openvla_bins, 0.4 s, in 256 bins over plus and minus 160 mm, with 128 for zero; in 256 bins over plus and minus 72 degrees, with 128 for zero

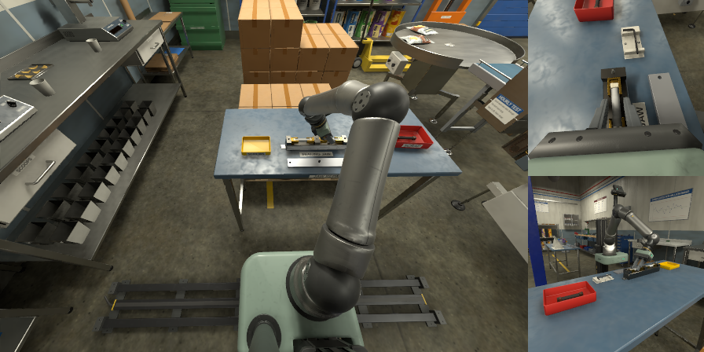R 319 -177 838, 64 44 63, 1 82 -58, 27. Base. Camera 633, 0 -58 -81

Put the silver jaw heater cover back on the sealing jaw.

128 124 122 128 128 128 62 128 128 128
